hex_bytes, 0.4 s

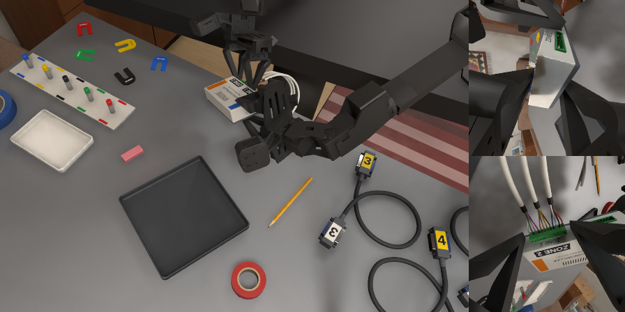R 41 577 536, -1 86 -52, 40 -47 -79, 59. L 34 553 448, -64 42 64, 24 91 -35, 30. Camera 689, 3 85 53, 100 -4 0

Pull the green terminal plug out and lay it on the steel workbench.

7FD8178148378027FC1A07EF8117E47FA7ED807B58
